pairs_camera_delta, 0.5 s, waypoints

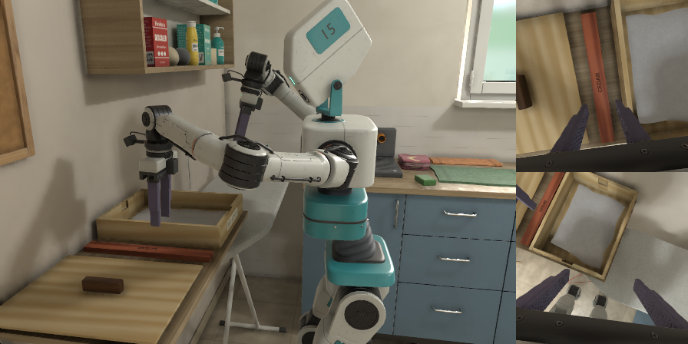R -67 -94 1307, -25 94 24, -6 -27 96, 128. L -254 117 1055, -4 96 28, 19 -26 95, 54. Base. Camera 1450, -1 -96 -27

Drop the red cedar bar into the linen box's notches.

R: position x=-1 y=+0 z=+0 rotation rx=+0.0 ry=+0.0 rz=-0.1 | L: position x=-44 y=+76 z=+26 rotation rx=-0.5 ry=-0.3 rz=-0.1 | base forward=+0 left=+0 turn_left=+0.0
